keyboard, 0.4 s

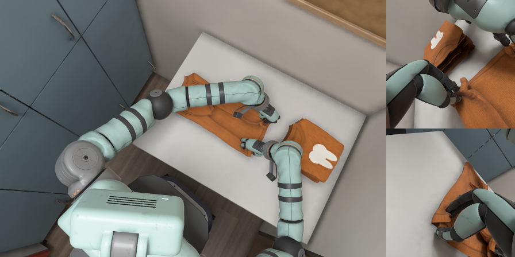R 206 1127 189, 0 100 0, -82 0 58, 32, tips 13 17 104, 17 62 105, 3 62 105. L 266 1100 294, 6 100 3, -88 4 47, 0, tips 12 -28 105, 18 -39 104, 3 -38 104. Base. Camera 1146, 0 97 23, 100 0 0

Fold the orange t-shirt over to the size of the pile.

R> a1 f3
